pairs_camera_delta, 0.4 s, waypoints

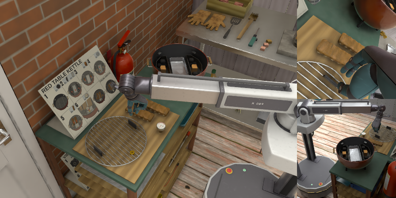R -73 63 1321, -20 83 52, 60 -32 73, 19, tips 15 31 122, 24 65 123, 7 64 123, -8 31 78, -18 32 70. Base. Camera 1981, 1 -70 -71

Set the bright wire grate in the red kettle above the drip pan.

position x=-8 y=+35 z=+24 rotation rx=-0.4 ry=+0.7 rz=+1.0 thumb thumb_x=+0 thumb_y=+0 thumb_z=+0 index index_x=+0 index_y=+0 index_z=+0 ring ring_x=+0 ring_y=+0 ring_z=+0 little little_x=+1 little_y=+1 little_z=+0 | base forward=+0 left=+0 turn_left=+0.0
